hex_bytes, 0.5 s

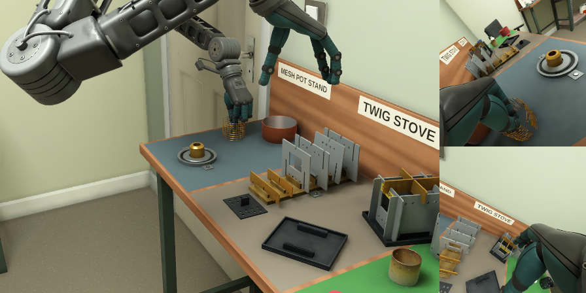R 135 247 825, 0 100 0, 98 0 22, 96, tips 15 -12 123, 21 106 124, 4 106 125, -13 107 122. L 47 537 1310, -1 100 0, -44 -1 90, 0, tips 14 -38 125, 17 -49 125, 6 -44 74, -10 -40 65. Base. Camera 571, 0 42 91, 100 0 0

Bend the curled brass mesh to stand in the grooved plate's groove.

8008008008008008000008008008008008008008008008008008008007F87FF7FB800800800FE880A7E27F480B8107FD8008007DF8007FF7E2800800800
